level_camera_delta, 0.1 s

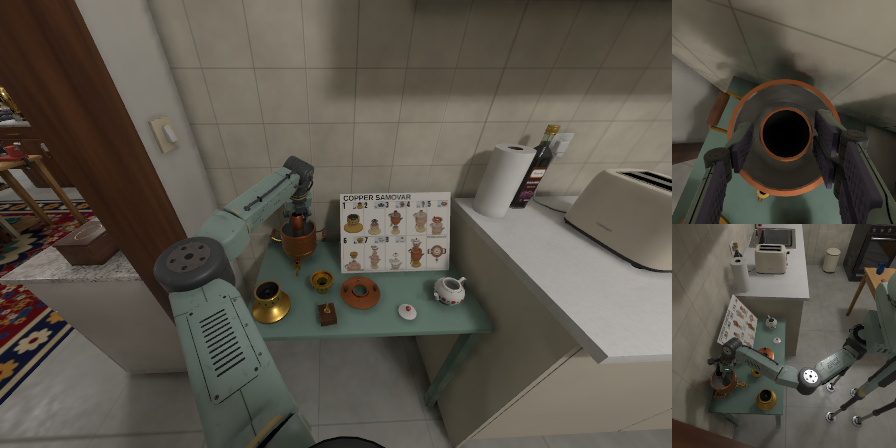R -146 452 699, -17 89 43, 93 0 37, 57. Base. Camera 648, 0 57 82, 100 0 0

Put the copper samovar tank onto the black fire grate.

R498513506500501500470 B500500500
